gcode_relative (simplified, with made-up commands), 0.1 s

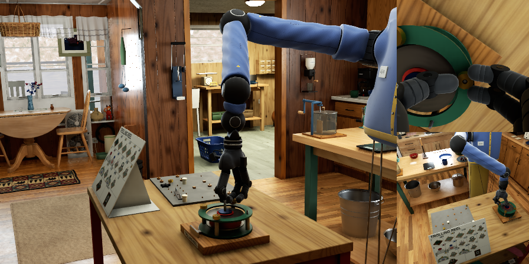R 725 48 934, 3 4 -100, -73 -68 -5, 10, tips 0 -17 157, 15 15 160, -15 17 161. Base. Camera 1013 1394 1396, -13 -98 -17, -99 14 -3

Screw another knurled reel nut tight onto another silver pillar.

G91 G1 X0.2 Y-0.5 Z-0.1 A0.2 B-0.2 C-10.3 S0.0
